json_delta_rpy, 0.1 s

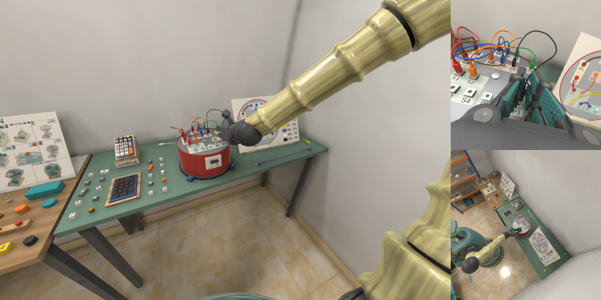R 711 -201 190, 91 8 -41, 9 -100 0, 11. Base. Head -18 34. Camera 136 -28 495, 79 -26 -56, -31 -95 0

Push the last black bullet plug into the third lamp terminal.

{"arm": {"position": {"x": -2.0, "y": 0.3, "z": 0.6}, "grip": 0.08}}
